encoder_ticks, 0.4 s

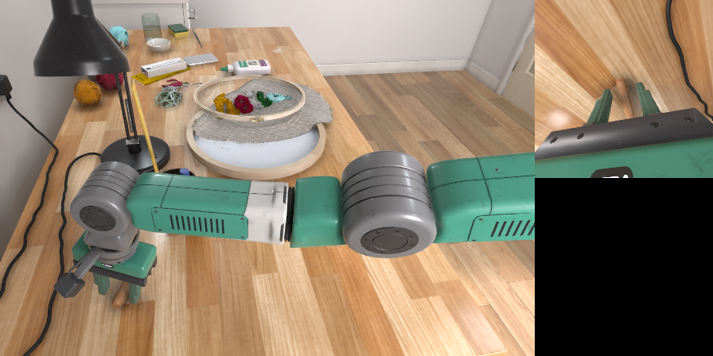R joints 21 66 -15 25 12 -81 -84, 686 -223 27, 15 -6 -99, 92 -35 16, 43. Torso joints 150. Camera 526 176 585, -16 -75 -64, -98 18 4
2286,2803,1882,2327,2187,1130,1089,43,150

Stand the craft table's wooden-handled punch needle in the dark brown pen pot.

2283,2808,1883,2302,2188,1150,1087,43,150
